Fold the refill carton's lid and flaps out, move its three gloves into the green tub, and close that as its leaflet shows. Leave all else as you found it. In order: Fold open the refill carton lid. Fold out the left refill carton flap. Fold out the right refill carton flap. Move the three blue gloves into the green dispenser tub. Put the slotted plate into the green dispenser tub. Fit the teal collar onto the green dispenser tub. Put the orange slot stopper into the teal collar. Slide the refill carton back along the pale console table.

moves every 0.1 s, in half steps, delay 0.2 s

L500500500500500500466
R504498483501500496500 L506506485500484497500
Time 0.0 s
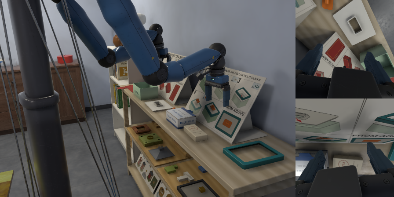C518 R575598529506600504552500415094e504551486 L518579617512599504411509545094e447549576

R510496458504500488500 L513514460497458493500
R514496449510498475500 L519518445494444491500
R517494451516496460500 L521520439493440490500
R517492451514494459500 L522520442493440490500
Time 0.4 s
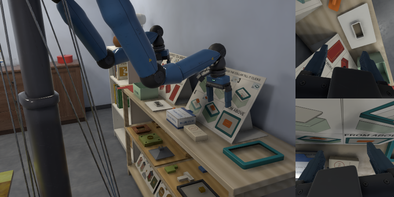C518 R577598524513599506552498415094e502553483 L520581612514599505404512525066e446550574

R515492447510494468500 L520520443493440490500
R511494461505496482500 L522520445490440490500
R504498483 L522524445488440489500
R503502500500500497500 L522524445488440489500
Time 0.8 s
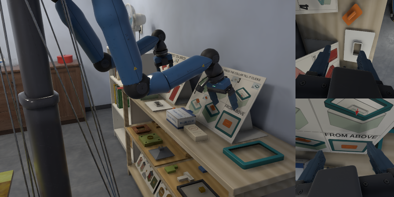C518 R580597512537591516554493416094e488559472 L525585598519598507404520479060e444553567

R502502501 L522522445488440489500
L520520443488440489500
L520520443488442489500
L520520443486442488500
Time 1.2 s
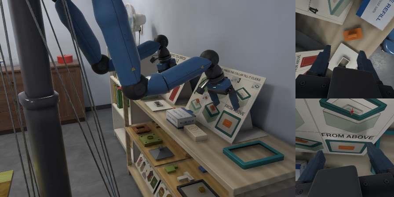C518 R581597512539591516555491417094e486560471 L530591586523597508426523437060e442554562

L520520443485440487500
L520522443485440487500
L522522445485442487500
L522520445483442486500
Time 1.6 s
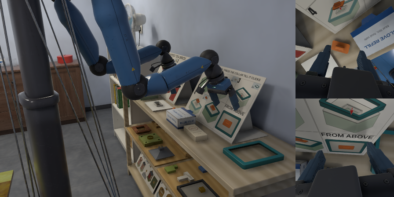C518 R581597511539591516555491417094e486560471 L534595573528595510464520409060e440555557

L522520442483442486500
L520520443482444487500
L521518446482446487500
L514514459485460490500
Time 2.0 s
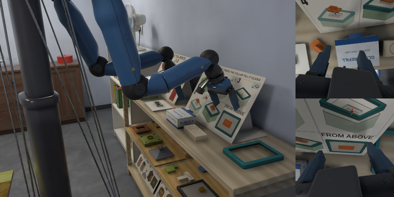C518 R581597511539591516555491417094e486560471 L539600560533594512509509401060e440555553

L505506482493482495500
hold
hold
hold
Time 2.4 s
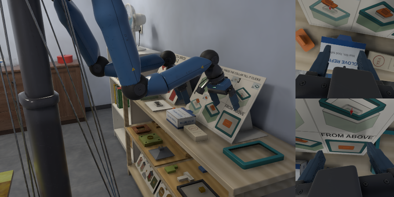C518 R581597511539591516555491417094e486560471 L542603554535593513533501406060e442555550

L500502500
L505518503
L511536505498500499500
L513542506
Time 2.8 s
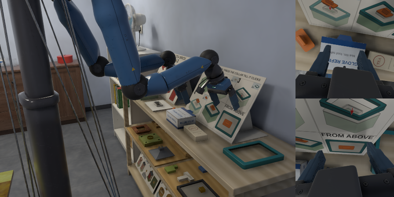C518 R581597511539591516555491417094e486560471 L542604554535593512532500405060e442555551

L510538507
L507530505500498500500
L502522501
L500518500
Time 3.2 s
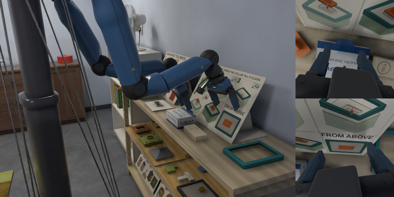C518 R581597511539591516555491417094e486560471 L545613555535593512533500406060e444554551

L498518499
L488510496
L477504491
L471504489
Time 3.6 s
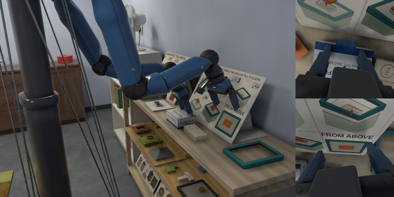C518 R581597511539591516555491417094e486560471 L545616555535593512533500406060e445554551

L468504490
L468504490
L471504489
L482498495
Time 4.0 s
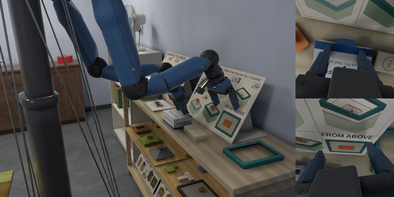C518 R581597511539591516555491417094e486560471 L539616553536593512533500406060e439556551

L492490497
hold
hold
hold
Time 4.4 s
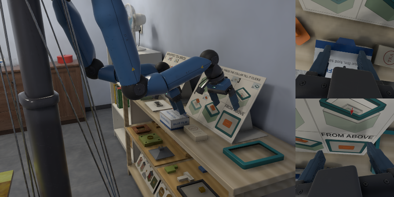C518 R581597511539591516555491417094e486560471 L535615552535593512533500406060e435557550

R489486512519516511460 L500484500
R479472522538534519460 L498474506500500500460
R475466524541540524460 L497478532497502498460
R474468523541538529500 L494490557488502496460
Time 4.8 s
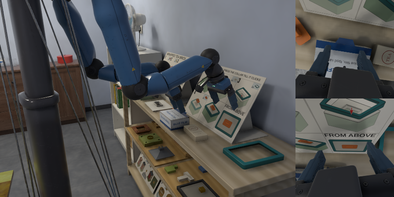C518 R580594513536591522547503412094e486560471 L536613552535593512533500406060e435557550

R476468527540536531460 L494500557469506492460
R476468527537536534460 L498504545451510490463
R473470528535536537460 L499504536443510491500
R472474526533536540460 L497502532439510496500
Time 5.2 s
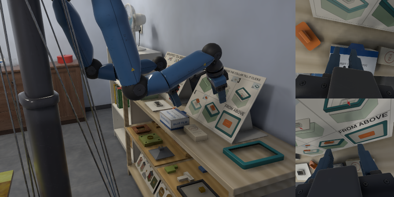C518 R574587519526588541515538409048e487560470 L534611562539592495530482406016e432558555

R470480528530534544500 L493500527440512502500
R469486530528530544500 L493496527442514506500
R472498526523526541500 L493496524450514509500
R478506521518522537500 L495496521459512510500
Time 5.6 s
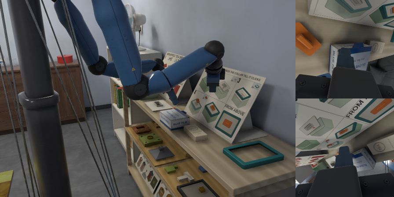C518 R568582525512581557476558422000e488559470 L534612570538579451522441422000e437556565

R479510519516520536500 L494496515463510511500
R477516518517522542500 L496496509478506507500
R476524517519524550500 L498498503493502503500
R477528515518524554500
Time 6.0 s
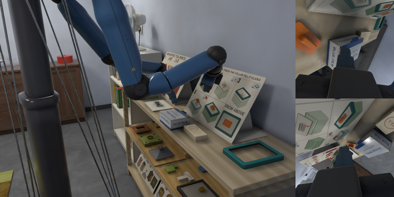C518 R562584530500574567446556437000e488559469 L533611574528562426521421442000e451546578

R481528513514522556500
R484528513511520557500
R484530513510518559500
R480540515508514555500
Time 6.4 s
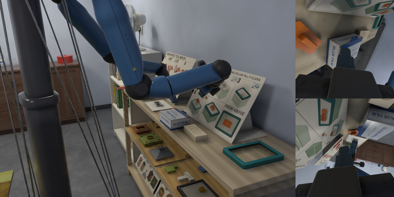C518 R558590534484562577417533456000e490559469 L532611574527561426521421443000e453544580

R478550517506510543500
R475570522503506524500
R473586525500502507500
R471582524
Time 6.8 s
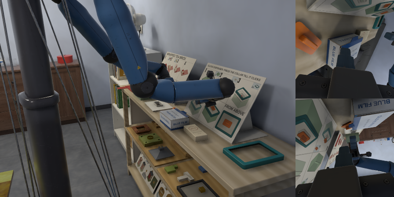C518 R553600538471548582406501466000e494558470 L532611574527561426521421442000e453544580

R477566518
R487538511
hold
hold
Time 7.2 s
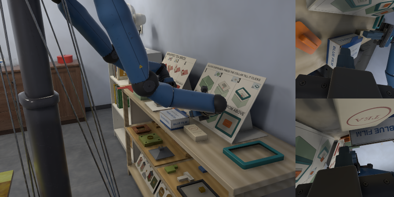C518 R548617542470548582406500466000e495557472 L532611574527561426521421442000e453544580

hold
hold
hold
R497512510 L501506498
R494524523 L501510496
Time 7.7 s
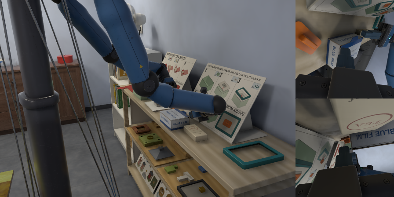C518 R548617542470548582406500466000e495557472 L532611574527561426521421442000e453544580

R489528536 L501512496
R486528544 L501514496
R487520535 L502512497
R493510520 L502510497
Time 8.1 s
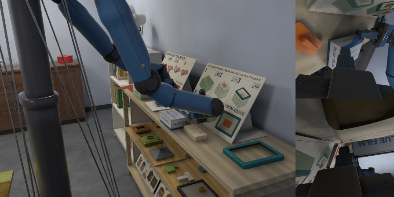C518 R547621547470548582406500466000e497556474 L533613573527561426521421442000e454544580

R495494507 L501506498
R497480500 L501502498502500501500
R498470499 L498500499
R500462500
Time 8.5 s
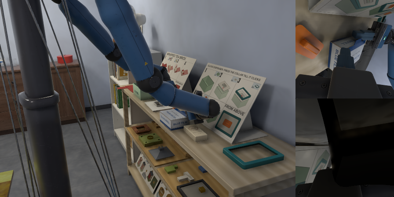C518 R545624553470548582406500466000e498555477 L533615573527561426521421443000e456542581

R497462500
R497464500 L501500498
R497474500 L506500485
R500486500 L511498471
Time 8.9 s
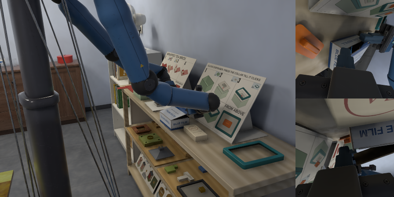C518 R544616553470549582406500466000e494557475 L533615573527562426521421442000e455542580

R498492499 L512500469
R498492499 L509502477
R498494499 L505506486
R498494499 L501510496
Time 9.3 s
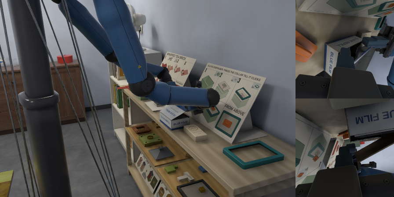C518 R544612553470549582406500466000e492558474 L535615568527562426521421442000e456543578

R494484501 L500508500
R489474502 L499510502
R478462499
R468452497
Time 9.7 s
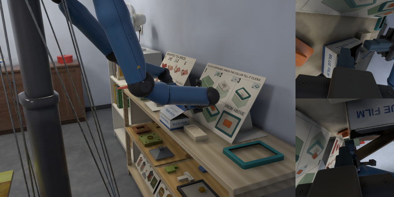C518 R544610552470549582406500466000e491558473 L536616566527561426521421442000e457542578

R460452494497500500500
R454458489494500498500
R452468485487500494500
R448476483478502489500
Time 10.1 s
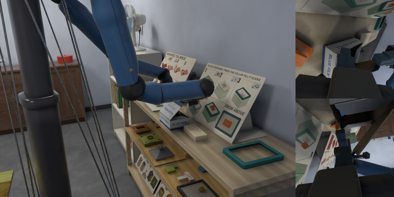C518 R537600551471550582406500466000e482560470 L536617566527561426521421443000e458542578

R444486482472502488500
R442494481472502488500
R444500482472502488500
R444502482470500486500
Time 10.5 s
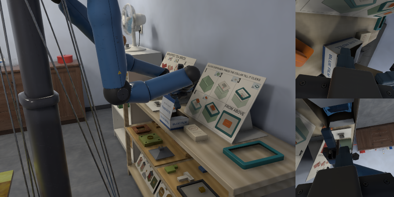C518 R525595547476564573406502467000e470562465 L536617566527561426521421443000e458542578

R447508482470500484500
R448514483470502484500
R450522484469502485500
R453528484470502486500
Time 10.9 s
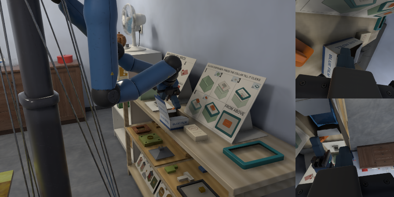C518 R512595543485581557406506467000e462561458 L536617566527561426521421443000e458542578

R457538484473502486500
R460546487475502487500
R468554490485502494500
R477556491496500499500
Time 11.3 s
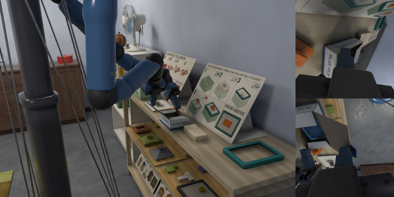C518 R501602539497593537406510468000e460561452 L536617566527561426521421443000e458542578

R486540495
R494522498
R500510500
hold
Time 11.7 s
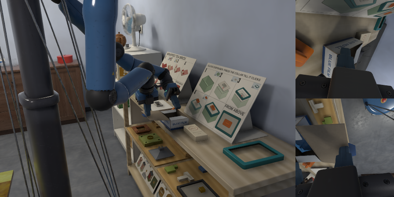C518 R495613537500595531406510467000e460560448 L536616566527561426521421443000e458542578

hold
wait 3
R503500502
hold
hold
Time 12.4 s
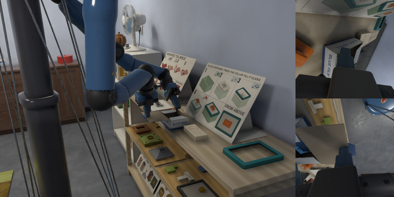C518 R495614537500595531406510467000e460560448 L536617566527561426521421443000e458542578

hold
R505480503
R513458506
R522446511503500502500
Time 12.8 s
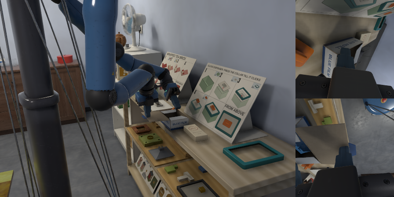C518 R496613537499595531406510467000e460560448 L536617566527561426521421443000e458542578

R531442512508500503500
R537442514513498506500
R537448514517494507500
R529472511508476496500
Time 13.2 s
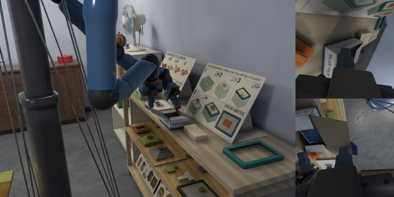C518 R501601539498594535406510468000e461561451 L536617566527561426521421443000e458542578

R517498507497456480500
R512510504494446474500
R510510503492444473500
R510508503491444474500
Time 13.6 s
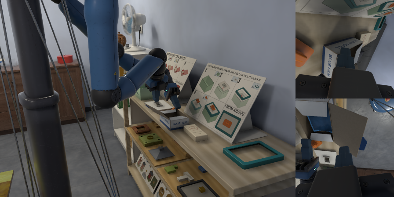C518 R506596541495593538417518447000e463561457 L536617566527561426521421443000e458542578

R512508504491444474500
R512508504490444476500
R510510503489442477500
R510508503489442480500
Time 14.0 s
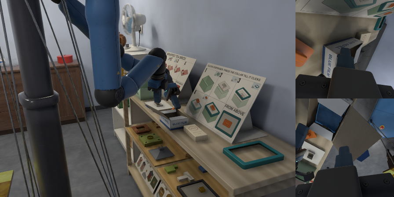C518 R508598542500595530452527416000e465562459 L536616566527561426521421443000e458542578

R510508503489442480500
R512508504488442482500
R512508504487442484500
R510508503487442484500
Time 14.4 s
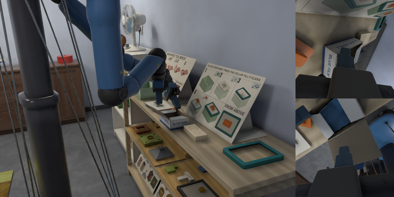C518 R510600542503597523498523403000e467562462 L536616566527561426521421443000e458542578

R510508503487442484500
R512508504486442485500
R512508504485440487500
R510508503484440488500
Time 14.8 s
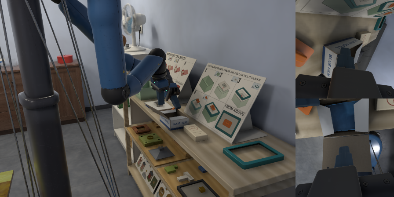C518 R513602542507599515543511410000e469562466 L536616566527561426521421443000e458542578

R510508503485442490500
R510508503484442491500
R512506504483440493500
R512508504483440493500
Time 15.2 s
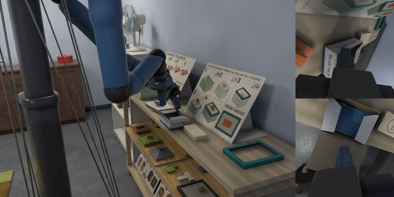C518 R515604543510599507579496439000e471561470 L536617566527561426521421443000e458542578

R512508501483442493500
R510508503482442495500
R512506504481440496500
R510506503480440498500
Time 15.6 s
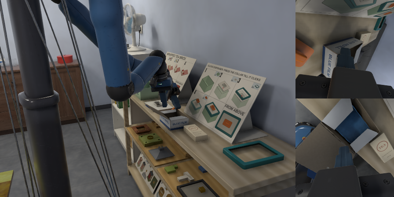C518 R517605543514599500597486481000e473561473 L536617566527561426521421443000e458542578

R510508503481442499500
R512508504480442501500
R510508503479442502500
R512506504479442502500
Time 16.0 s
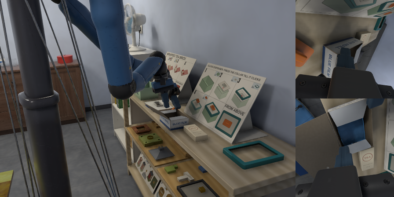C518 R520607544518598492595485528000e474560477 L536617566527561426521421443000e458542578

R512506504479442502500
R510506503478442504500
R510508503477442505500
R510508503475442507500
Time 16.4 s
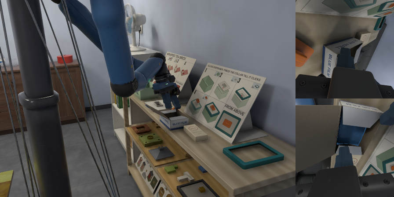C518 R522608544521596484573495569000e476560481 L536617566527561426521421443000e458542578

R510506503475444507500
R512506504476444510500
R512508501475444512500
R510506503475444512500
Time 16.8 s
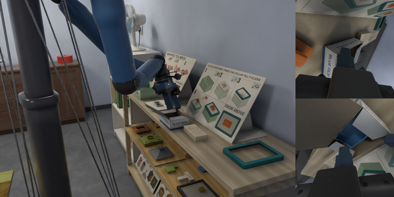C518 R524610544525594476536514592000e477559485 L536617566527561426521421443000e458542578

R510506503475446512500
R512506504474446513500
R512510504475450512500
R506526502484470508500
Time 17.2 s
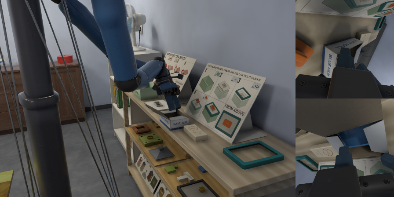C518 R526611545528591469493534594000e479557489 L536617566527561426521421443000e458542578

R502540501495490504500
R502546501
R501542498
R506524487
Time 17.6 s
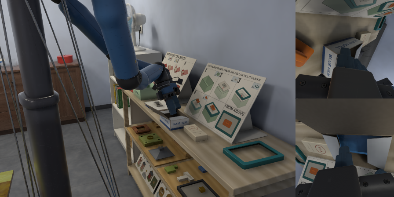C518 R527618545529589465474543587000e480556492 L536617566527561426521421443000e458542578

R511506478
R508486481
R504472488
R504470483504500501500
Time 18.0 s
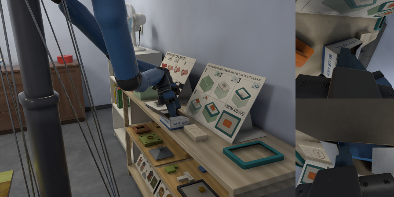C518 R529621542529589466474542587000e480557491 L536617566527561426521421443000e458542578

R508474479510500503500
R509478480519498508500
R509484480525498510500
R509486480529498511500
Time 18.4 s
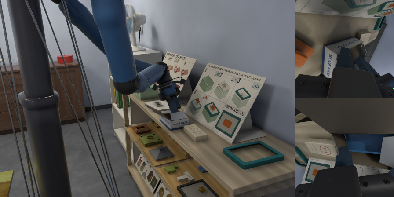C518 R530615539528592472473536589000e478559485 L536617566527561426521421443000e458542578

R509488480531496512500
R509492477532496510500
R510498475532498510500
R510504475531498512500
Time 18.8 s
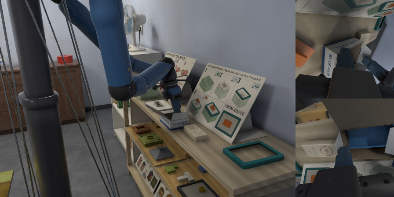C518 R531612534520598494468512594000e475561473 L536617566527561426521421443000e458542578

R509512477529498511500
R508518481527498510500
R508522486527496510500
R505518489520498507500
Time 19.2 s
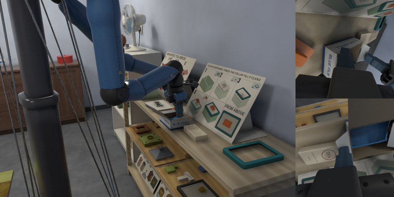C518 R533613528512598518467487593000e469562464 L536617566527561426521421443000e458542578

R503512495509500501500
R501508498
R500504500500500500500
hold
